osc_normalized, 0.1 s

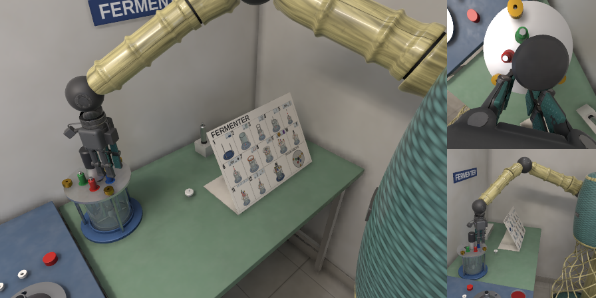R 862 48 239, 0 -1 -100, 36 -93 0, 30. Base. Camera 208 408 784, 46 -66 -59, -83 -56 -2

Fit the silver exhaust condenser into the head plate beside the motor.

[0.003, -0.012, 0.152, 0.000, 0.000, 0.000, 0.47, 0.000, 0.000, 0.000]
